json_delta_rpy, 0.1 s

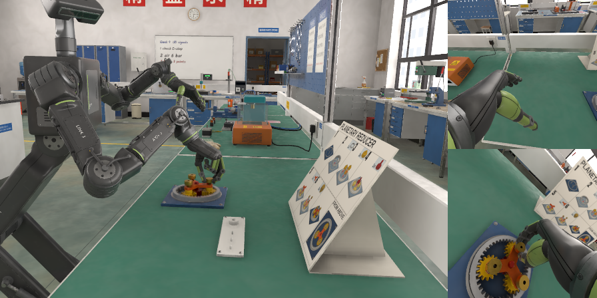R 488 -177 66, 1 1 -100, 99 -13 1, 15, tips 6 32 123, 24 61 124, 7 62 125, -10 41 57, -22 41 52. L 438 273 253, 12 -53 -84, -98 -22 -1, 96, tips 15 12 123, 21 -106 124, 4 -106 125, -13 -107 122, -28 -104 102. Base. Camera 398 -1333 399, 11 97 -20, 99 -11 2

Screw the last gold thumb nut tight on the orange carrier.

{"right": {"rotation": {"roll": 0.0, "pitch": -0.1, "yaw": -2.1}, "grip": 0.00, "thumb": {"thumb_x": 1.7, "thumb_y": -0.2, "thumb_z": 0.5}, "ring": {"ring_x": 0.9, "ring_y": 1.3, "ring_z": -0.6}}, "left": {"position": {"x": -0.1, "y": -0.3, "z": 0.1}}}
